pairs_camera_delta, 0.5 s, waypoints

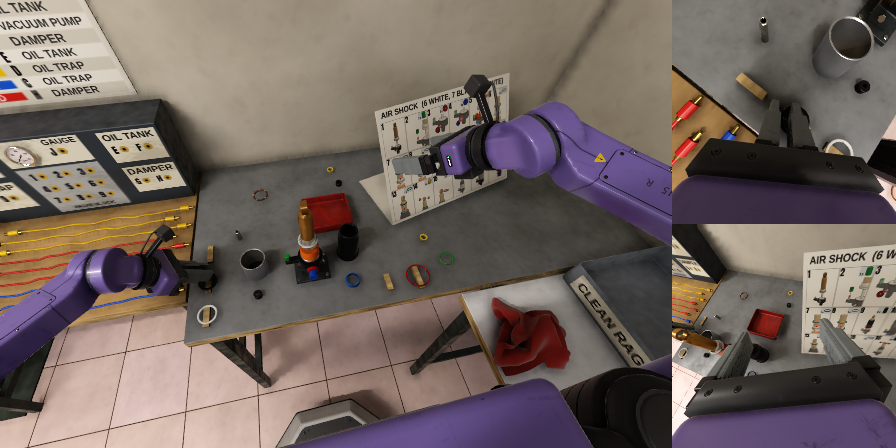R 157 -132 555, -48 -12 87, 79 -49 37, 94. L -314 114 696, 46 15 88, 66 60 -45, 15. Base. Camera 651, 0 -60 -80

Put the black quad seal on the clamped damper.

R: position x=+0 y=+0 z=+0 | L: position x=+0 y=+0 z=+1 rotation rx=-0.5 ry=+0.0 rz=+0.0 grip=-15 | base forward=+0 left=+0 turn_left=+0.0
